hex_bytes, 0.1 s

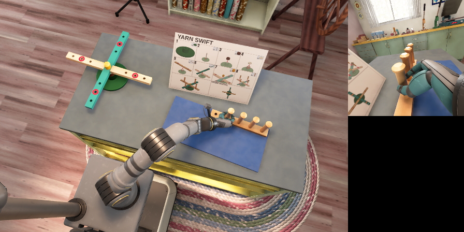R 259 1104 424, 41 57 71, 86 0 -50, 8, tips 13 24 104, 13 52 105, 5 38 53. Base. Camera 1184, 0 94 35, 100 0 0

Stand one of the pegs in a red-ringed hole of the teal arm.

84A7FA7DA800800800FFF800800800800800800800800800800800800
